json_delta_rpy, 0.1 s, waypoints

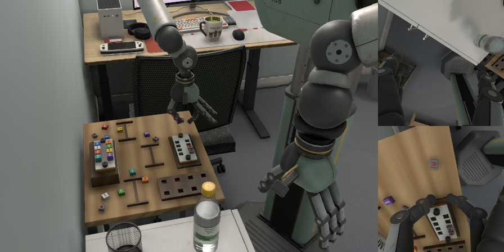R 260 -270 871, 0 -1 -100, -77 64 -1, 18, tips 0 -19 145, 23 102 130, 0 17 147, -23 99 133. L 484 308 1095, 0 0 -100, 0 -100 0, 126, tips 0 76 145, 23 -74 147, 0 -74 147, -23 -74 147. Camera 935 525 1629, -53 -60 -60, -76 65 1

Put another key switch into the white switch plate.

{"right": {"position": {"x": -31.5, "y": -50.9, "z": -4.6}, "rotation": {"roll": 0.0, "pitch": 0.0, "yaw": -6.2}, "thumb": {"thumb_x": 0.0, "thumb_y": -0.3, "thumb_z": 0.1}, "index": {"index_x": 0.0, "index_y": 0.1, "index_z": 0.3}, "middle": {"middle_x": 0.0, "middle_y": 0.1, "middle_z": 0.0}, "ring": {"ring_x": 0.0, "ring_y": 4.3, "ring_z": -4.0}}, "left": {"position": {"x": 0.1, "y": -0.1, "z": 0.0}, "rotation": {"roll": 0.0, "pitch": 0.0, "yaw": 0.2}}}
